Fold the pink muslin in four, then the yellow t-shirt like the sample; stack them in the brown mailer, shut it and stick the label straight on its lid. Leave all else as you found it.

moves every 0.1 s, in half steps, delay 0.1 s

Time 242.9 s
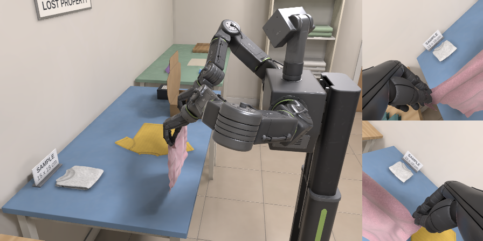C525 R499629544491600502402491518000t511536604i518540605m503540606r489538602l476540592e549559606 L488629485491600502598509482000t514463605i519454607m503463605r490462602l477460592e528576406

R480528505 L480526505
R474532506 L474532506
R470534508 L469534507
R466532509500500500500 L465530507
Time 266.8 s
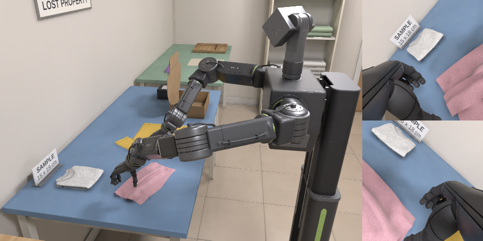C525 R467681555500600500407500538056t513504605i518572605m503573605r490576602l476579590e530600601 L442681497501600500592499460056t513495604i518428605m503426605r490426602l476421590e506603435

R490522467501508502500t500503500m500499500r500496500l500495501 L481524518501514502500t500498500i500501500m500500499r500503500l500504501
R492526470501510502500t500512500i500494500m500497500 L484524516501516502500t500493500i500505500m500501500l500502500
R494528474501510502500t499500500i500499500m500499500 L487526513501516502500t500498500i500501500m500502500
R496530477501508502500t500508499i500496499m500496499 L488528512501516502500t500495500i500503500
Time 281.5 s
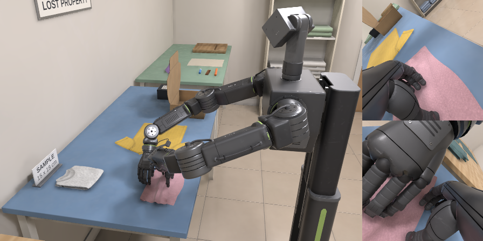C525 R461701530501600499481499402048t513509604i518570605m503570605r490570603l477572592e527628579 L483701526501600501482501402048t513491604i517430605m504431605r490430603l477428591e506623445

hold
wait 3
L501500497
hold
hold
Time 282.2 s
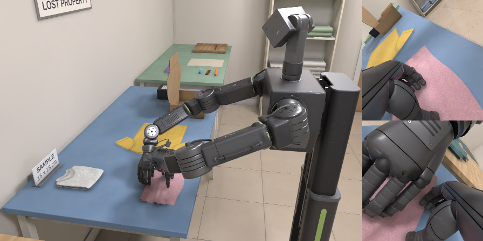C525 R461701530500600499481499402048t513509604i518570605m503570605r490570603l477572592e527629579 L483701526500600500482501402048t513491604i517430605m504431605r490430603l477428591e506623445

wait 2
L501500502
R504500500
R504502500 L503502501
R503504501
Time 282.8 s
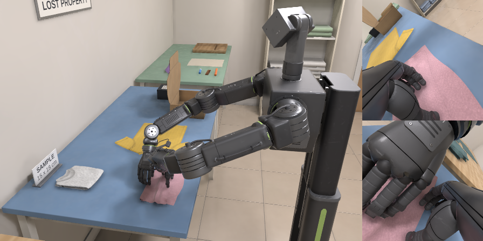C525 R461701530500600499481499402048t513509604i518570605m503570605r490570603l477572592e527629579 L482701526500600500482501402048t513491604i517430605m504431605r490430603l477428591e506623445

R503504501 Lm500499500
R503504501
R503506501
Lm499499500
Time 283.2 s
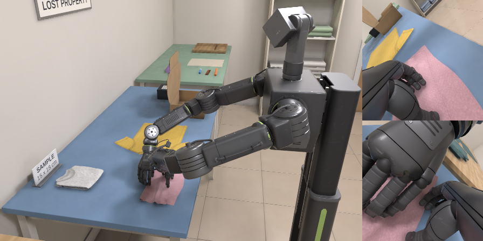C525 R461701530500600499481500402048t513509604i518570605m503570605r490570603l477572592e527629578 L483701526500600500482501402048t512491604i517430605m504430605r490430603l477428591e506623445

L502502499500502500500
hold
Rt499500500 Li501500500
Rt499503500i500498500m500498500r500498500l500498500 Lt500498500i501502500m500502500r500502500l500504500
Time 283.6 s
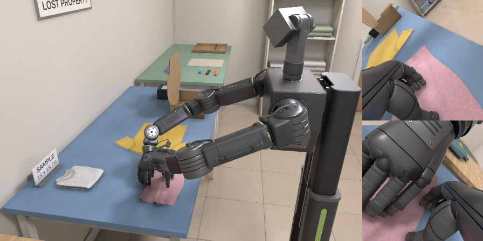C525 R461701530500600499481500402048t513509604i518569605m503570605r490570603l477572592e527629578 L483701526500600500481500402048t512491604i517430605m503430605r490430603l477428591e506623445

R503504501t500505500i500495500m500495500r500495500l500495500 Lt500495500i500505500m500505500r500505500l500506500
Ll500506500
R504502502t500505500i500495500m500495500r500495500l500496500 Lt500495500i500505500m500505500r500505500l500506500
Rt500505500i500495500m500495500r500494500l500496500 Lt500495500i500505500m500505500r500506500l500506500
Ri500495500r500494500l500496500 Li500505500m500505500r500506500l500506500
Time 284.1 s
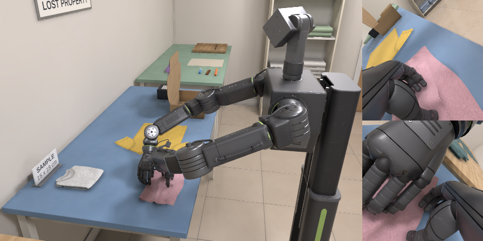C525 R461701530500600500481500402041t513511604i518565605m503565605r490565603l477567592e527629578 L483701526500600500481500402041t512488604i518434605m503435605r490435603l477435591e506623445

Rt500504500i500495500m500495500r500494500l500496500 Lt500496500i500505500m500505500r500506499l500506500
Rt500505500i500496500m500496500r500494500l500496500 Lt500496500i500505500m500505500r500506500l500505500
Ri500495500m500496500r500494500l500495500 Lt500495500i500505500m500505500r500506500l500505500
R503504501t500505500i500496500m500496500r500494500l500495500 Li500505500m500505500r500505500l500505500
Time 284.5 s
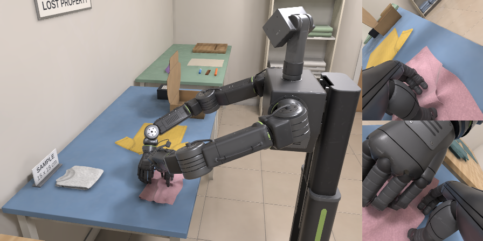C525 R462701530500600499481500402032t512515604i518560605m504559605r490558603l477562592e527629578 L483701526500600500481500402032t512485604i518440605m503441605r490443602l477443591e506623445

Rt500505500i500495500m500496500r500494500l500495500 Lt501495500i500506500m500505500r500506500l500505500
Rt500505500i500495500m500496500r500494500l500495500 Lt501495500i500506500m500505500r500505500l500505500
R504502500t500505500i500495500m500496500r500494499l500495500 Lt500495500i500506500m500505500r500505500l500505500
Rt500505500i500495500m500496500r500494499l500494500 Lt500494500i500506500m500505500r500506500l500505500
